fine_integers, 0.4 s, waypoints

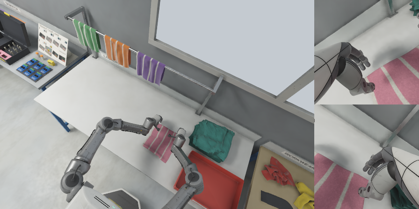R 835 -121 55, 9 10 -99, 100 0 9, 44, tips 14 21 134, 25 81 135, 7 81 136, -11 81 131. L 831 80 55, 9 -10 -99, -100 0 -9, 43, tips 14 -21 134, 25 -81 135, 6 -80 135, -12 -81 132. Base. Camera 165 -131 1461, 50 20 -84, 51 -85 11
83490,-12104,5455,-22011,-22178,-2141,4352,1372,2090,13388,2489,8066,13540,685,8059,13551,-1147,8107,13125,83148,8004,5503,22098,-22160,2140,4310,1374,-2114,13405,2498,-8051,13508,646,-8038,13535,-1162,-8102,13151,0,0,0

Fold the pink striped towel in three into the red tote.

84604,-11950,3089,-21694,-21827,-1028,4347,1410,2130,13393,2486,8069,13538,682,8062,13547,-1144,8111,13123,83908,8258,3100,21817,-21790,1018,4328,1402,-2089,13408,2495,-8054,13506,642,-7953,13530,-1158,-8106,13149,-2,-4,0
